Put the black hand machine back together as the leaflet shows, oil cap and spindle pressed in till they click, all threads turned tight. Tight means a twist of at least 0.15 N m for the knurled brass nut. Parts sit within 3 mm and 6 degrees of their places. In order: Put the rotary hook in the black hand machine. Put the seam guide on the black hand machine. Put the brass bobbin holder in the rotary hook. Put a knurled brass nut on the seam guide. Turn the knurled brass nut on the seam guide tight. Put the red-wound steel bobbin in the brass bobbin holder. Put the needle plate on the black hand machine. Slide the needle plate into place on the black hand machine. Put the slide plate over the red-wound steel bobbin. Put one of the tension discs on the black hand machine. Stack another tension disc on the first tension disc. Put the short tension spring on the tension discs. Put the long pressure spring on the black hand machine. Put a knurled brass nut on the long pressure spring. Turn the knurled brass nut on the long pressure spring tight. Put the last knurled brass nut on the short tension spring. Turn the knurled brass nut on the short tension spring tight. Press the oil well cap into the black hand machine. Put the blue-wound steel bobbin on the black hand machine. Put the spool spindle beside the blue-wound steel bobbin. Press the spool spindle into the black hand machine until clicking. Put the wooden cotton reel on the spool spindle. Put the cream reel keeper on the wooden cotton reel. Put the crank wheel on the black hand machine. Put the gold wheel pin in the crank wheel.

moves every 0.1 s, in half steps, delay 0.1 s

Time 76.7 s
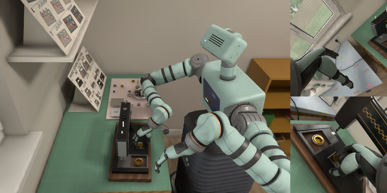C536 R504724454500600500402500479041t513513605i521569605m506566605e511680533 L527656368500600500598500518081t513510603i518411604m503410605e608644338

R512498519i499495500
R516498515i499494500
R520498510i499492500
R524498503i499490500
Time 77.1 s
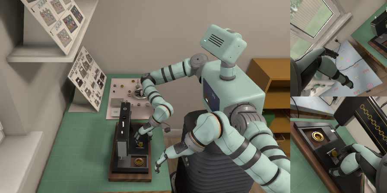C536 R506724457500600500402500479043t513513605i520572605m506566605e511680535 L527656368500600500598500518081t513510603i518411604m503410605e608644338

R524498494i500489499
R522498487
R519498482i502490499
R516496476i504491499
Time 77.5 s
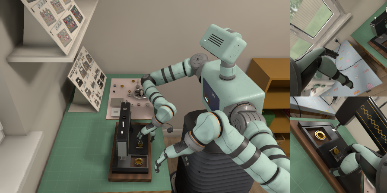C536 R509724457500600500402500480039t513513605i517564605m506566605e511681534 L527656369500600500598500518081t513510603i518411604m503410605e608644338

R512492481i503498500
R511488494i501504501
R495484512i500506501
R479482524
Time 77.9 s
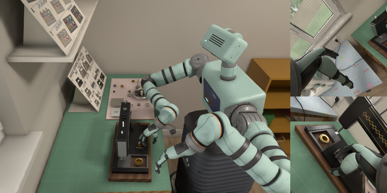C536 R511722454500600500402500479038t513513605i520561605m506565605e511681530 L527656368500600500598500518081t513510603i518411604m503410605e608644338

R484486521
hold
hold
hold
